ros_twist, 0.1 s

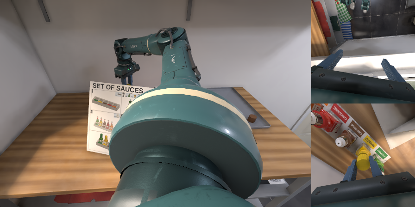R 357 -693 1020, 1 -1 -100, 28 96 0, 34. L 459 189 1254, 0 0 -100, 0 100 0, 110. Base. Head -76 36. Camera 51 -85 1398, 20 -78 -59, -97 -25 0

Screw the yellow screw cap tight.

right_twist: {linear: {x: 0.000, y: 0.000, z: 0.000}, angular: {x: 0.01, y: -0.01, z: -0.02}}
right_gripper: {position: 0.044}
left_twist: {linear: {x: 0.000, y: 0.000, z: 0.000}, angular: {x: 0.00, y: 0.00, z: 0.00}}
left_gripper: {position: 0.110}
cmd_vel: {linear: {x: 0.000, y: 0.000}, angular: {z: 0.00}}
head: {pan: 0.00, tilt: 0.00}
